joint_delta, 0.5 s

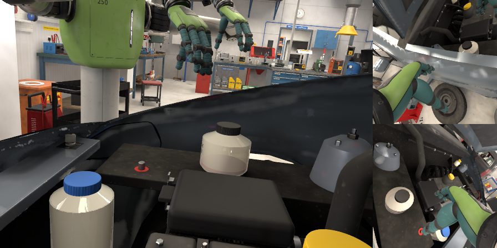R joints 87 24 -79 99 52 -92 76, 591 -41 1089, 1 -1 -100, 99 -11 1, 96, tips 15 -8 124, 21 102 125, 4 102 125, -13 103 121, -28 104 102. L joints 78 73 -54 136 73 -91 59, 423 267 1148, 0 0 -100, -100 0 0, 96, tips 15 12 123, 21 -106 124, 4 -106 125, -13 -107 122, -28 -104 102. Camera 1092 -486 1128, -72 64 -26, 64 76 9

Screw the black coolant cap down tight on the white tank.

R500506503504505501492501t499499500i500500500m500500500r500500500l500498501 L500500500500500500500500
